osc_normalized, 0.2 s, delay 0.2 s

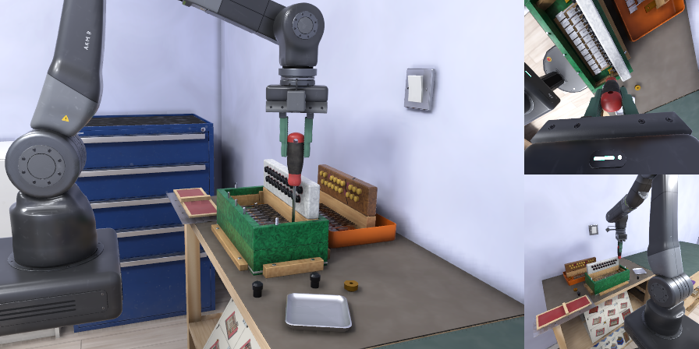R 498 -101 232, 1 1 -100, 91 -42 0, 31. Base. Camera 161 -893 387, 32 92 -23, 95 -32 1

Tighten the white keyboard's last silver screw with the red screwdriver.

[0.005, 0.014, -0.001, -0.008, 0.014, -0.643, 0.59, 0.000, 0.000, 0.000]
